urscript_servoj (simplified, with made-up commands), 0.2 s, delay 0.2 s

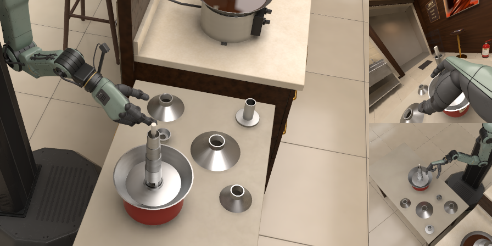R joints 41 -14 139 18 -63 51, 492 -205 304, 78 27 -56, 34 -94 3, 58, tips 19 3 149, 20 107 150, 8 52 89, -13 49 80. Torso joints 738. Camera 631 -1230 1464, -2 65 -76, 100 8 5
servoj([0.7069, -0.2470, 2.4341, 0.3056, -1.1036, 0.8822])
rq_move(128)
set_thumb([0.019, 0.003, 0.149])
set_index([0.020, 0.107, 0.150])
set_middle([0.008, 0.052, 0.089])
set_ring([-0.013, 0.049, 0.080])
set_torso([0.738])

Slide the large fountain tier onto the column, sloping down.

servoj([0.4100, -0.2161, 2.2667, -0.0057, -0.9713, 1.1388])
rq_move(130)
set_thumb([0.019, 0.005, 0.149])
